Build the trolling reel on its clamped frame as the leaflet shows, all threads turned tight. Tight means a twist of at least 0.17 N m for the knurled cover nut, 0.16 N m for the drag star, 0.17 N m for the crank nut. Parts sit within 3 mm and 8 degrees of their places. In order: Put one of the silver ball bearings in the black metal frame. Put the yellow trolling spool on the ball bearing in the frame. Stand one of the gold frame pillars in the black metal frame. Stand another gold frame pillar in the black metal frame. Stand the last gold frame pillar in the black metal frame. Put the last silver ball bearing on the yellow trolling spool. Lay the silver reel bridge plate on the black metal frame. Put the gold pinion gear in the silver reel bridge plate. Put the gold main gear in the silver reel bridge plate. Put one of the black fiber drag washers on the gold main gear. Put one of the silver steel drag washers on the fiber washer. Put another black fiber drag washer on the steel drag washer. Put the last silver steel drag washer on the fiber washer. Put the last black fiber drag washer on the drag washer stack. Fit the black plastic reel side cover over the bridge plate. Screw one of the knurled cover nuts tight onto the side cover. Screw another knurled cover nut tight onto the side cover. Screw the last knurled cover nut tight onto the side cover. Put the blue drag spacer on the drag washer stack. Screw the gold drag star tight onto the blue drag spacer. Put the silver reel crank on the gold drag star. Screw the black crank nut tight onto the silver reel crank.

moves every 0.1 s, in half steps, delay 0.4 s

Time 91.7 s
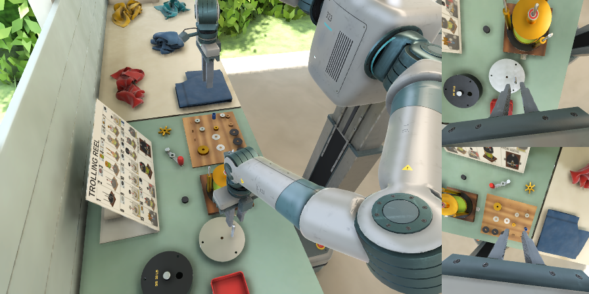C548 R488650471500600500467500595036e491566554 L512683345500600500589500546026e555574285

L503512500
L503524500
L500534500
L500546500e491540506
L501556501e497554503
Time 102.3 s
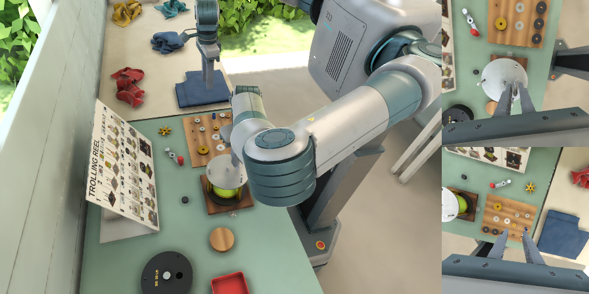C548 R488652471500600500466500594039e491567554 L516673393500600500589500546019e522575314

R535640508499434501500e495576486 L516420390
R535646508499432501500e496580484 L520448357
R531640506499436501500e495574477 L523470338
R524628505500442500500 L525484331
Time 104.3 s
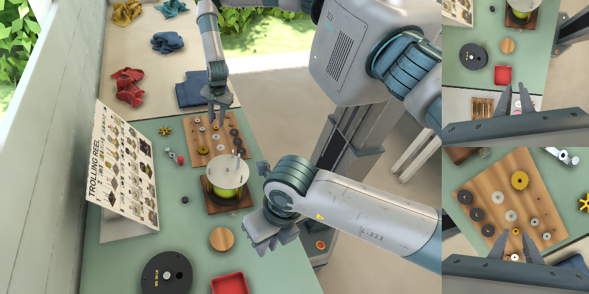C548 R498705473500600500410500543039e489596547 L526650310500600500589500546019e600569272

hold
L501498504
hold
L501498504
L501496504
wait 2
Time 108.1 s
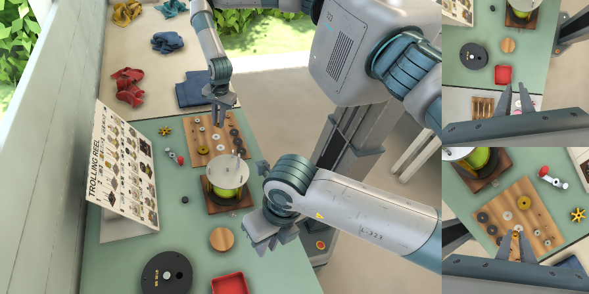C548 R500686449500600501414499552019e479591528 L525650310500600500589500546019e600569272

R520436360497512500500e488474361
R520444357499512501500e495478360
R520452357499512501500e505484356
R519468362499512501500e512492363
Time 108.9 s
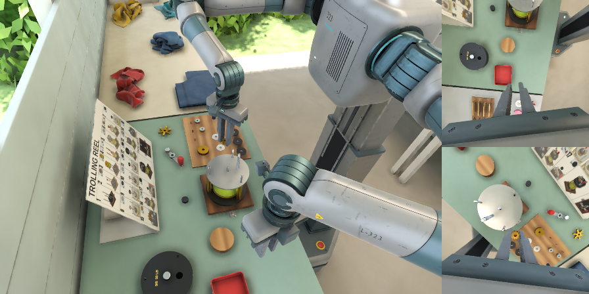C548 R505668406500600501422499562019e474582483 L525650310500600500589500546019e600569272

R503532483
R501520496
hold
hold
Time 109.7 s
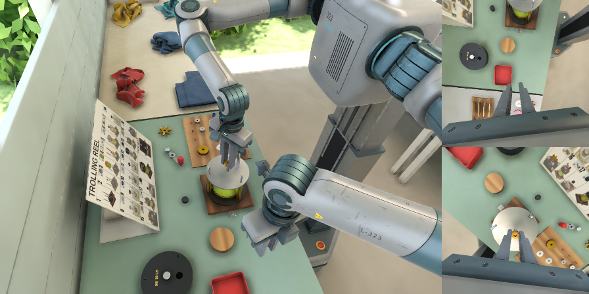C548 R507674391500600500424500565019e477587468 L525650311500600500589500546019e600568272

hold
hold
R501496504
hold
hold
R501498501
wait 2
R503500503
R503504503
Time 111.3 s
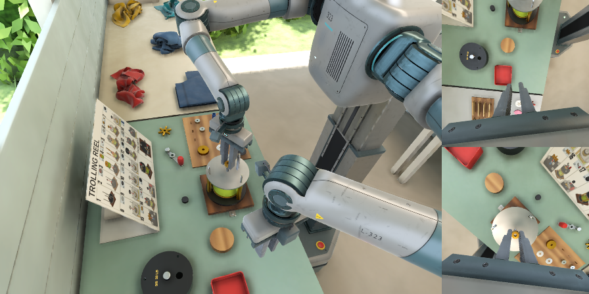C548 R507675391500600500424500565019e477588468 L525650311500600500589500546019e600568272

R503508503
R501510504
R501512504
R501514501
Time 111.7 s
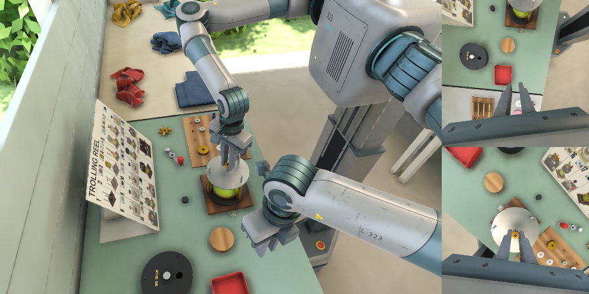C548 R507676391500600500424500565019e477589468 L525650310500600500589500546019e600568272

R501514501
R501514501
R501512504
R501510504
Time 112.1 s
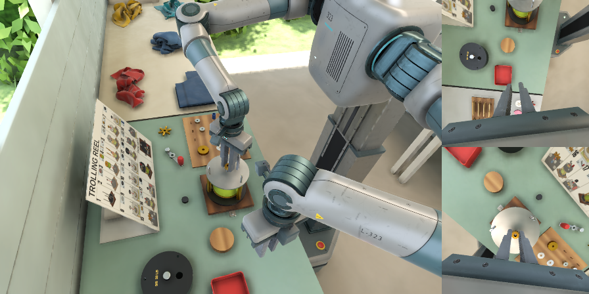C548 R507678391500600500424500565019e478591468 L525650311500600500589500546019e600568272

R501508504
R501508501
R501506501
hold
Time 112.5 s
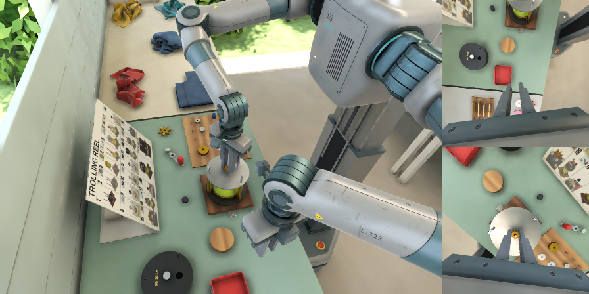C548 R507681391500600500424500565019e478592468 L525650310500600500589500546019e600568272

hold
R503500503500500500512
hold
R501498501
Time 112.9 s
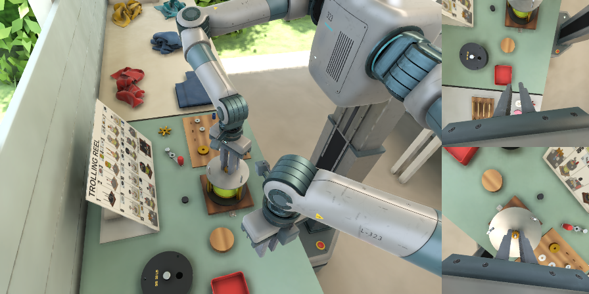C548 R507682391500600500424500565019e478593468 L525650311500600500589500546019e600568272

R501486501
R500470503
R497448506
R486434511
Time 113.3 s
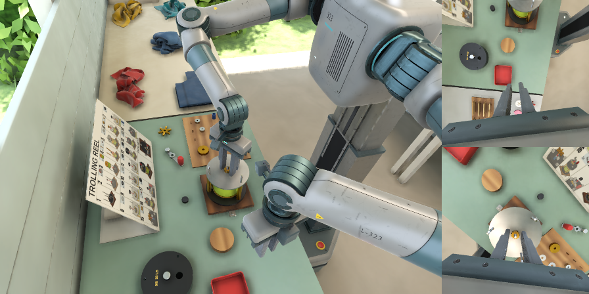C548 R507682391500600500424500565031e478593468 L525650310500600500589500546019e600568272

R453448529
R419474551e482472568
R396508576
R393532596
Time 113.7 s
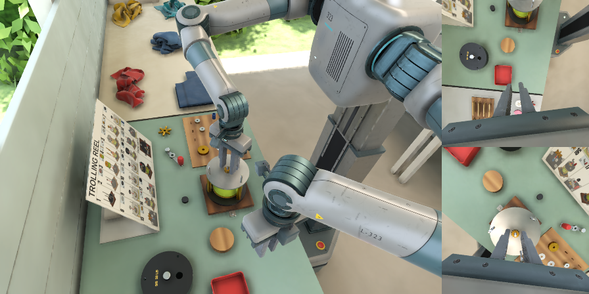C548 R507677391500600500424500565031e477589469 L525650310500600500589500546019e600568272

R407550613
R428562626
R456572635
R480578637501500501532e510534619
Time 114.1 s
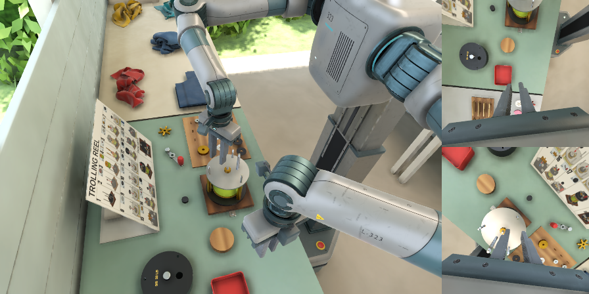C548 R494674399500600500424500565031e474586482 L525650310500600500589500546019e600569272

R500582629e514534606
R510582616
R513580591
R513572565
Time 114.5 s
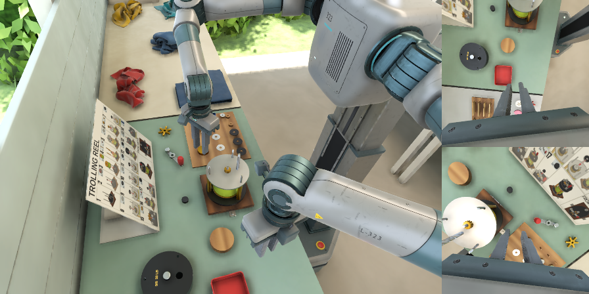C548 R482684419500600500424500565031e475591503 L525650311500600500589500546019e600569272

R509558538
R507542518
R503524509
hold
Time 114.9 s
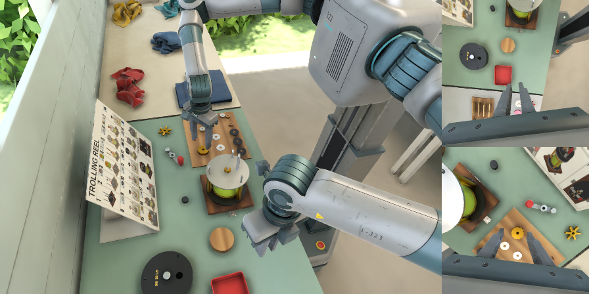C548 R483697437500600500424500565063e477598516 L525650311500600500589500546019e600569272

R501502501
R501500501
hold
hold
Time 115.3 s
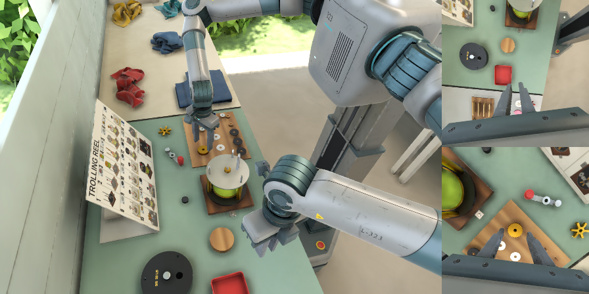C548 R484704440500600501424500565063e479601517 L525650310500600500589500546019e600569272

R501504501
R501512501
R501524501
R501532501
R501536501
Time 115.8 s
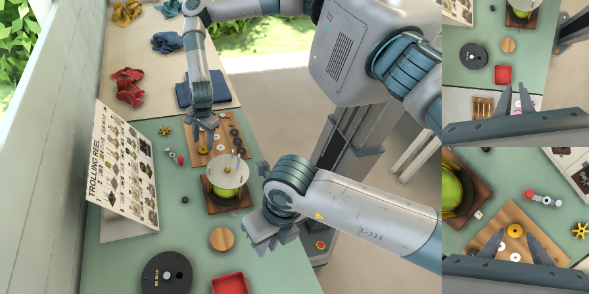C548 R484705440500600501424500565063e479601517 L525650311500600500589500546019e600569272

R501532501
R501522501
R501514501500500500460
R501506501500500500460
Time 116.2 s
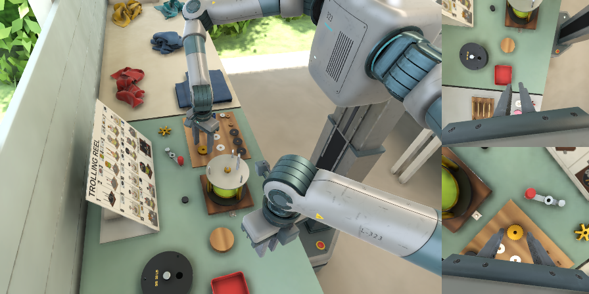C548 R484710440500600501424500565063e479605516 L525650311500600500589500546019e600569272

R501502501499500501460
R503500503499500501490
R503500503500500500490
R503500503500500500490
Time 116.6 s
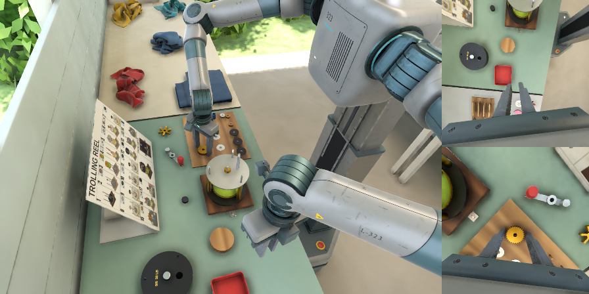C548 R484713440500600501424500565046e480607515 L525650311500600500589500546019e600569272

hold
hold
hold
hold
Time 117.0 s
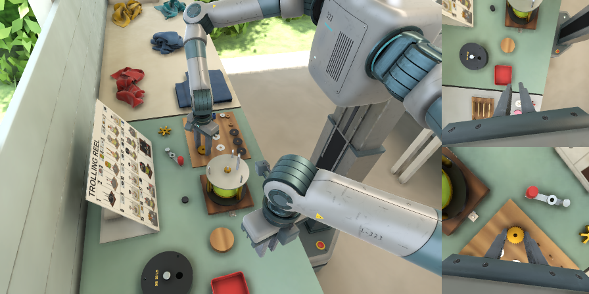C548 R484713440500600500424500565046e480607516 L525650310500600500589500546019e600569272

R501486501e496486499
R503468500
R504440493
R513418485
R524392468
R537376450e478432463
R550366431
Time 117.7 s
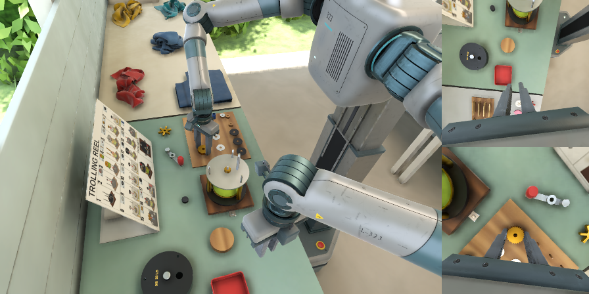C548 R484710440500600500424500565046e479604516 L525650311500600500589500546019e600568272

R559364417
R565368409
R570372403e487436392
R573380398e493438384
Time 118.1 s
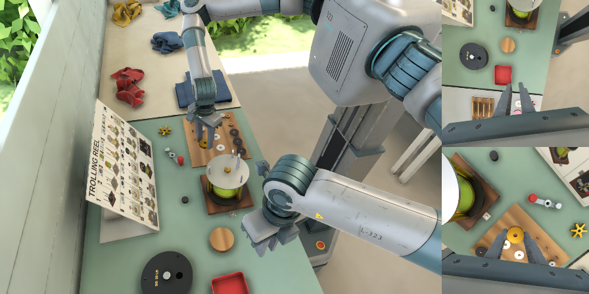C548 R489690432499600500424500565046e476594511 L525650311500600500589500546019e600569272

R578388393e500438374
R578404393e507444373
R576422398
R566456410
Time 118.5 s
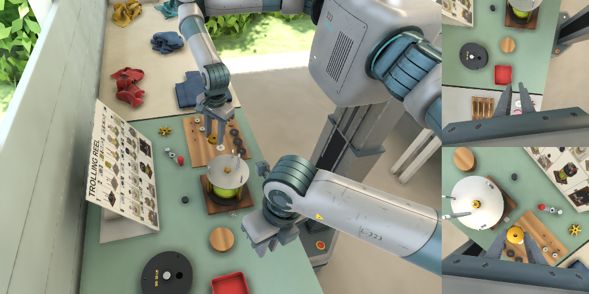C548 R498672418499600500424499565046e473583494 L525650310500600500589500546019e600568272

R553488429
R536512457
R517520480
R507516496
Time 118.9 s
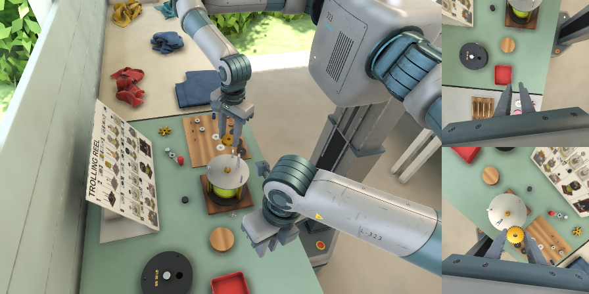C548 R510657401500600501424499565046e475575474 L525650310500600500589500546019e600569272

hold
R501502501
hold
hold
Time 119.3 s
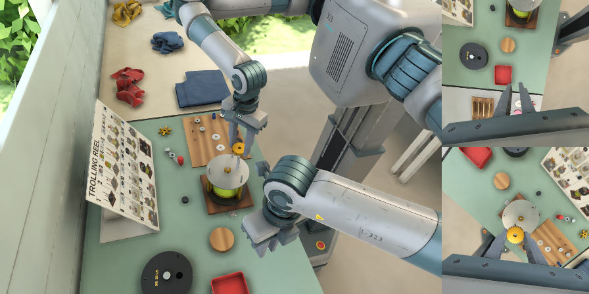C548 R516658393500600501424499565046e477578467 L525650310500600500589500546019e600569272

hold
R503500503
R503502503
R503506503
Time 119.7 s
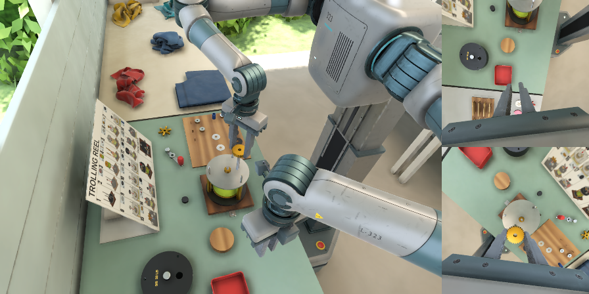C548 R516659393500600500424500565046e477578467 L525650311500600500589500546019e600569272

R503506503
R503508503
R503506503
R503506503
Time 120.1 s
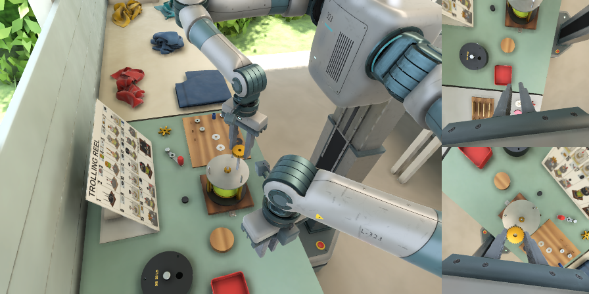C548 R516660393500600500424500565046e477579467 L525650311500600500589500546019e600569272

R501506504
R501508504
R500510503
R501510501
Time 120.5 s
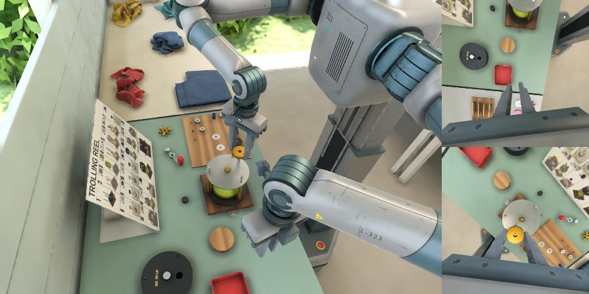C548 R516661393500600500424500565046e477580467 L525650310500600500589500546019e600569272

hold
hold
hold
hold
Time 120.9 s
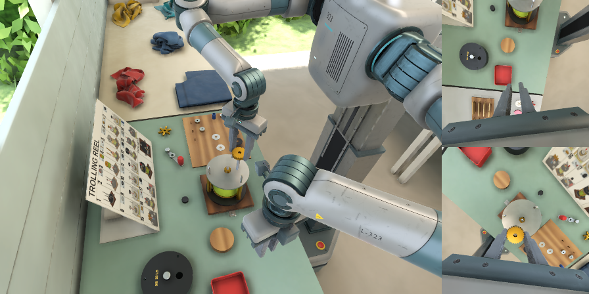C548 R516663393500600500424500565046e477581467 L525650311500600500589500546019e600569272

R501506504
R501516504
R501532504
R503546503
R501560501
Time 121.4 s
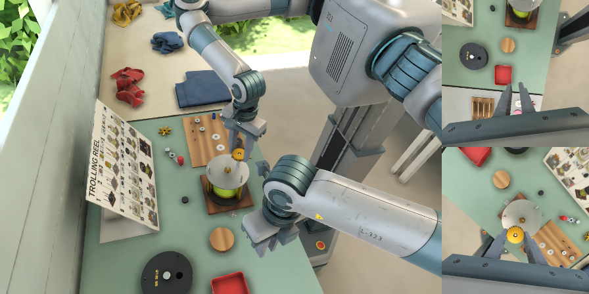C548 R516664393500600500424500565046e477581467 L525650310500600500589500546019e600569272

R501566501
R501562501
R503550503
R503534503
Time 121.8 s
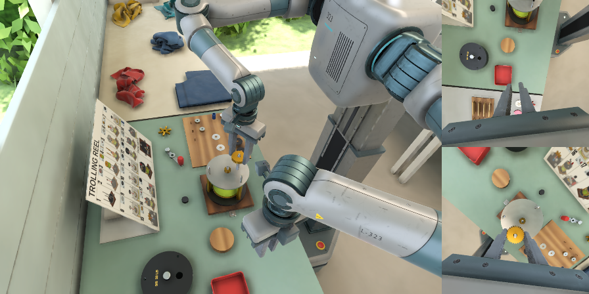C548 R516670393500600501424500565046e478586467 L525650311500600500589500546019e600569272

R503518503
hold
hold
hold
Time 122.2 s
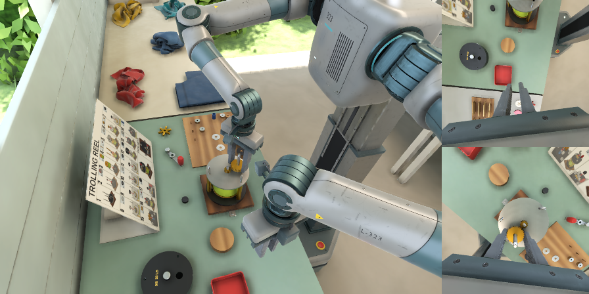C548 R516680393500600501424500565046e478593466 L525650310500600500589500546019e600569272

hold
R501498501500500500510
hold
hold
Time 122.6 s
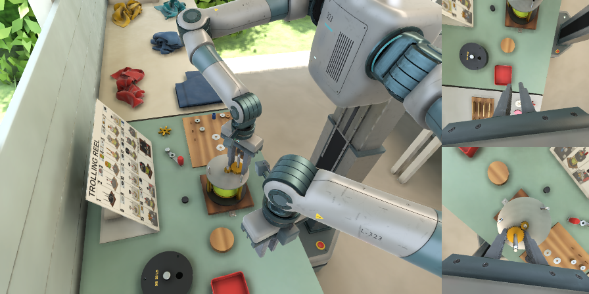C548 R516682393500600500424500565046e479593466 L525650311500600500589500546019e600569272

R501498504
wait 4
R501492501
R501480501
R501458501e496470499
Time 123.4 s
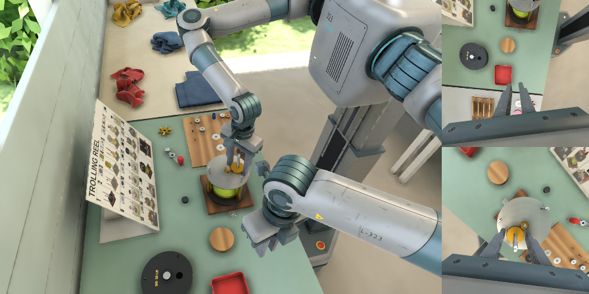C548 R516682393500600500424500565056e479593466 L525650311500600500589500546019e600569272

R501436501e493454501
R501410501e491440503
R503386503e493426501
R507398527500494500500e488430522
R515442569500482500500
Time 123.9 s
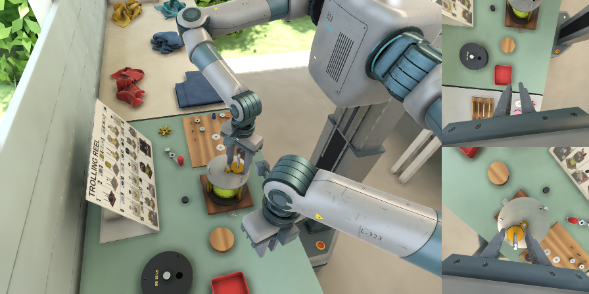C548 R516678393500600500424500565056e478590466 L525650310500600500589500546019e600569272

R521502608500470500503
R525546629500460500500
R525572632501456499500
R525588626501456499500
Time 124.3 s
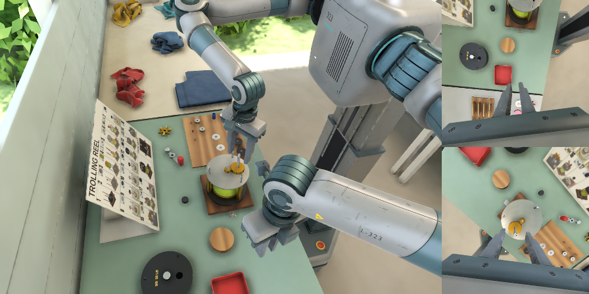C548 R516662395500600500423500564056e476579470 L525650310500600500589500546019e600569272

R525598618501462499500
R524606611501474499500e505570588
R521610599500484500500e510572579
R519612585e515574569
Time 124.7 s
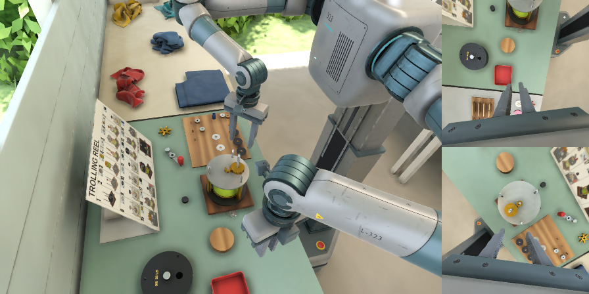C548 R520669414499600500411500546059e474585485 L525650311500600500589500546019e600569272

R516606565
R511594543
R505574526
R504552513
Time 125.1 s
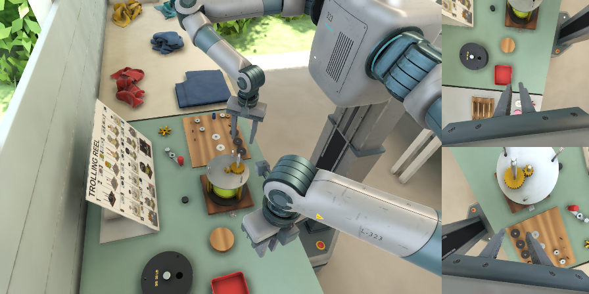C548 R523686431500600500405500532059e475597499 L525650310500600500589500546019e600569272

R503532506
hold
hold
hold
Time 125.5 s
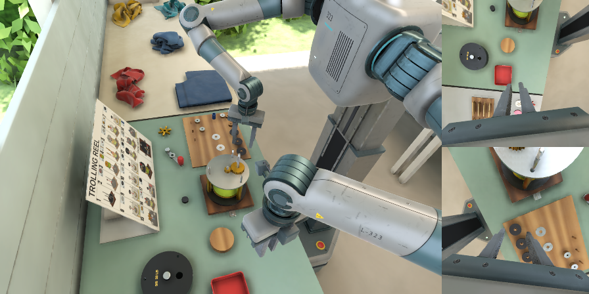C548 R524701438500600500405500531059e478607503 L525650311500600500589500546019e600569272

hold
R500504503
R501510501
R501520501
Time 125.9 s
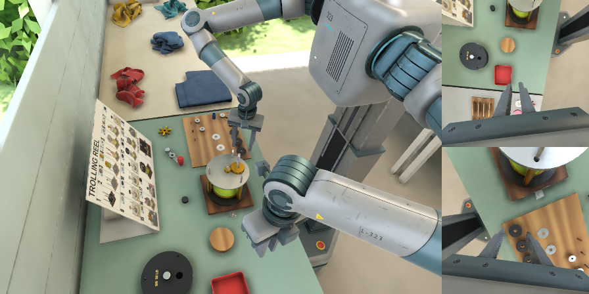C548 R524704439500600500405500531059e479608504 L525650311500600500589500546019e600569272

R501526501
R501530501e503512494
R501528501e503512494
R501520501
R503510500500500500460
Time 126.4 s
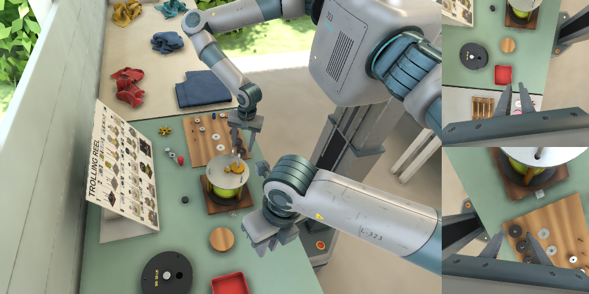C548 R524707438500600500405500531059e479610504 L525650311500600500589500546019e600569272

R501504501500500500460
R501500501500500500460
R501500501500500500490
R501500501500500500490
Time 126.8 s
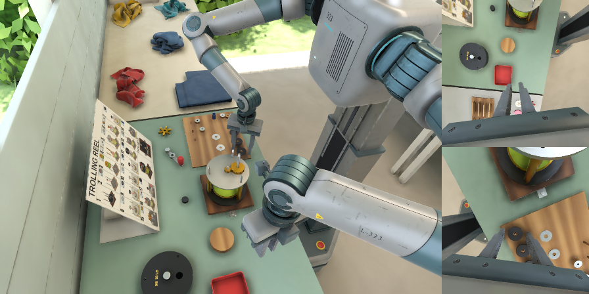C548 R524711438500600500405500532059e480612503 L525650310500600500589500546019e600569272

R501500501500500500490
hold
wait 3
R500486503
R501472501
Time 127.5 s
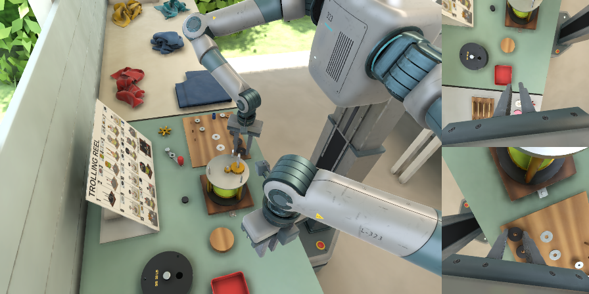C548 R524711438500600500405500532040e480612503 L525650311500600500589500546019e600569272

R500448497500504500500
R500426492500510500500
R496404473500516500500e482444481
R493388456500522500500e479432464
R489378438500528500500e479424445
R488376425500530500500e482426436
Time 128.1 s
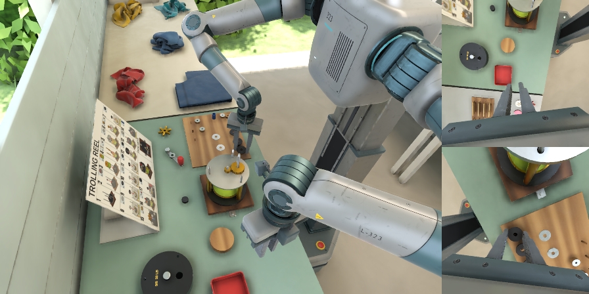C548 R524706438500600500405500533040e479608503 L525650311500600500589500546019e600569272

R486376414500532500500e487424426
R484380404500534500500e491428422
R484386398500534500500e495428418
R483392394500534500500
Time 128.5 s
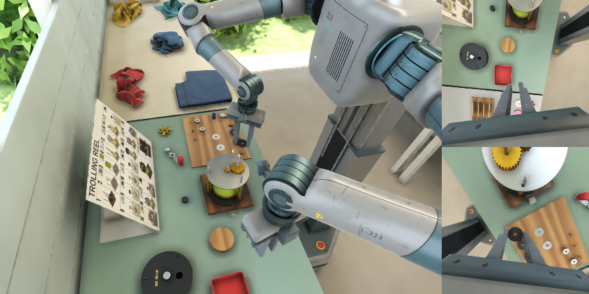C548 R522686429500600500411500546040e475597496 L525650310500600500589500546019e600569272

R482406392500530500500
R483422397497528500500
R486454411497522500500
R488484428497518500500
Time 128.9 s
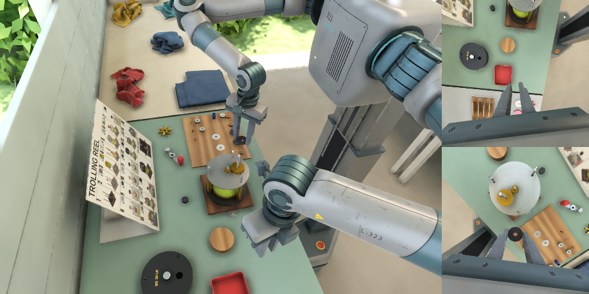C548 R520669414500600501420500561040e474585482 L525650310500600500589500546019e600568272

R492508455
R497518477499506501500
R500514494
hold
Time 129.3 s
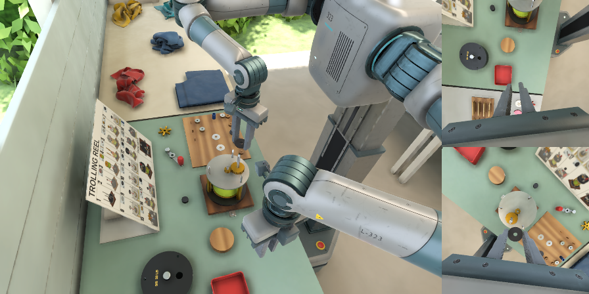C548 R517658398500600500431500572040e476580470 L525650310500600500589500546019e600568272

R501502501500502500500
hold
hold
hold
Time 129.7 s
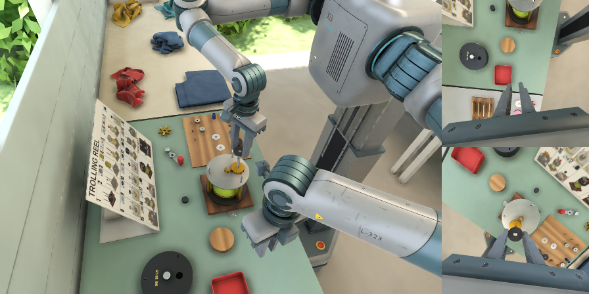C548 R516660393500600500433500574040e477582468 L525650311500600500589500546019e600568272

R501500504
R501504504
R501506504
R500508503
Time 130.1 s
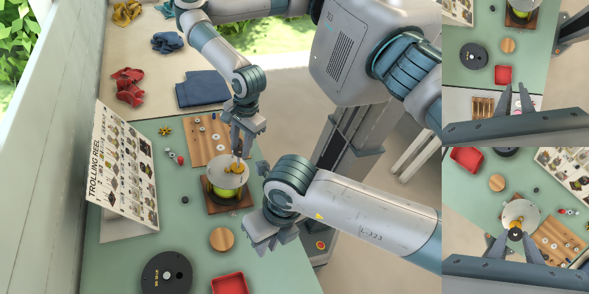C548 R516660393500600500434500575040e477582468 L525650310500600500589500546019e600568272

R501508501
R501508501
R503508503
R503506503
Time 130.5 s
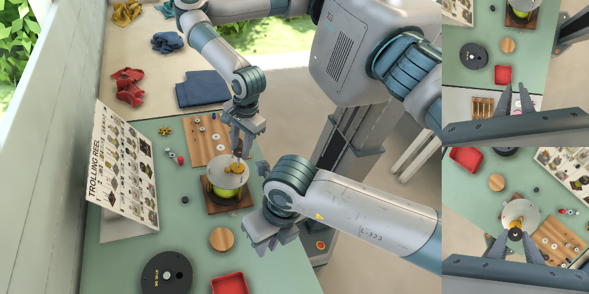C548 R516661393500600500434500575040e477583468 L525650311500600500589500546019e600568272

R503508503
R501510504
R500512503
R500514503
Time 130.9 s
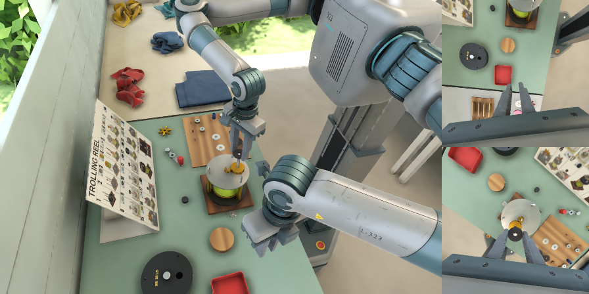C548 R516663393500600500434500575040e477584468 L525650310500600500589500546019e600568272

R501514501
R503514503
R503512503
R503512503
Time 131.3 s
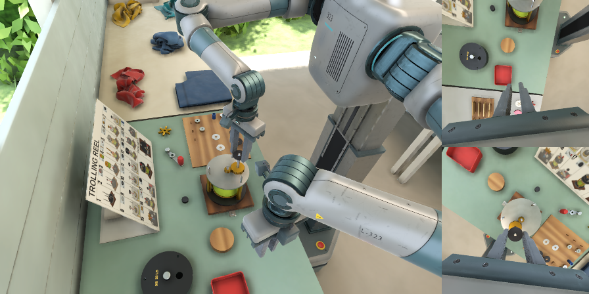C548 R516665393500600500434500575040e477585468 L525650311500600500589500546019e600568272

R503514503
R501514501
R501514501
R500512503
